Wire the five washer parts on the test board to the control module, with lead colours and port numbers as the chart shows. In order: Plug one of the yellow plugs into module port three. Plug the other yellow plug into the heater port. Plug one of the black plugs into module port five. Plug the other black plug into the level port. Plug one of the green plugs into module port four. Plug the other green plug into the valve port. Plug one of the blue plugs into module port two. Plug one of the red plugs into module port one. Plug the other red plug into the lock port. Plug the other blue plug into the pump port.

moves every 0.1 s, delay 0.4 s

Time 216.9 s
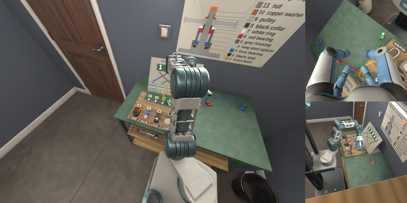C552 R575623350550583475423555531050t500465657i535500657m500534657r466500657e526550310 E520552

R501500500
hold
hold
B500500499
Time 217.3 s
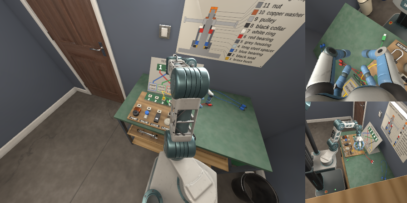C552 R576623349551582474425557533050t500465657i535500657m500534657r466500657e526550309 E520552

B498500495
B494500488
R500500499 B489500479
B485500471
B480501463
R501500500 B476501456
B473501450
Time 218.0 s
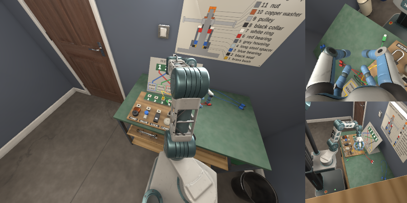C552 R576623349551582474425557533050t500465657i535500657m500534657r466500657e526550309 E520552

B470502444
B466502437
B463502434
R500499499 B461503430
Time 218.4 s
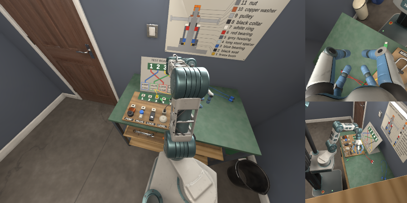C552 R576623349551582474425557533050t500465657i535500657m500534657r466500657e526550309 E520552

B459503425
B458503424
B457503422
R500500500 B456504420
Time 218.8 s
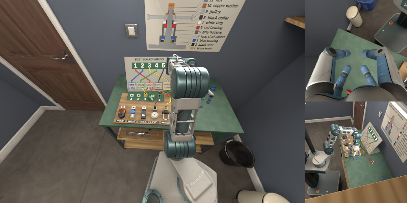C552 R576623349551582474425557533050t500465657i535500657m500534657r466500657e528550308 E520552

B456504420
B457504422
B457503424
B458503426
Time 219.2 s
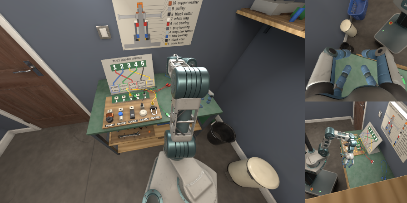C552 R576623349551582474425557533050t500465657i535500657m500534657r466500657e527550309 E520552

B460503428
B463503432
B466503438
R499500500 B468502443
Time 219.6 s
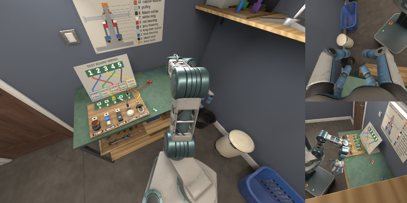C552 R576623348551582474425557533050t500465657i535500657m500534657r466500657e526550309 E520552

B471502450
B475502455
B479502462
R500500501 B483501470
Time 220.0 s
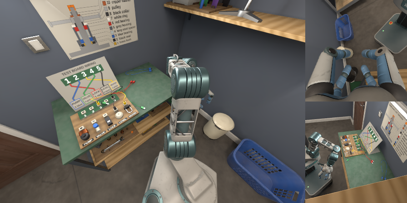C552 R576623349551582474425557533050t500465657i535500657m500534657r466500657e527550309 E520552

B487501478
B492501484
R499500501 B496501491
B499501499
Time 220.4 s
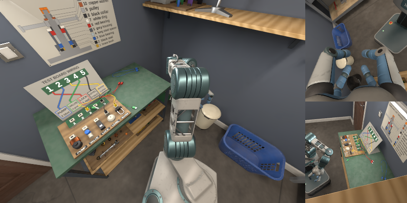C552 R576623349551582474425557533050t500465657i535500657m500534657r466500657e526550309 E520552

R499500500 B501501507
B501501516
B500501525
B500501534
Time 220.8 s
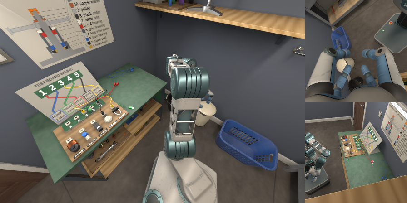C552 R576623349551582474425557533050t500465657i535500657m500534657r466500657e526550309 E520552

B500501542
R499500500 B500501548
B500501554
B500501560
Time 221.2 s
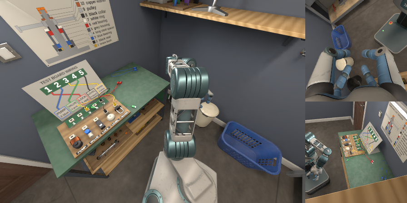C552 R576623349551582474425557533050t500465657i535500657m500534657r466500657e526550309 E520552

B499501565
R500500500 B499501570
B500501574
B500501577
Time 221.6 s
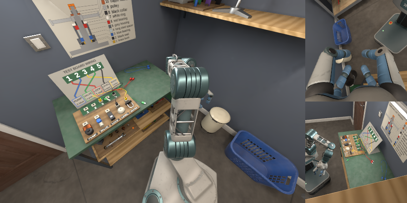C552 R576623349551582474425557533050t500465657i535500657m500534657r466500657e526550309 E520552

B499501579
B499501581
B499501582
B499501581
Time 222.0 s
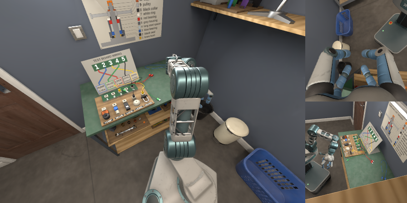C552 R576623349551582474425557533050t500465657i535500657m500534657r466500657e526550310 E520552

R500500500 B499501579
B499501577
B499501574
B499502571
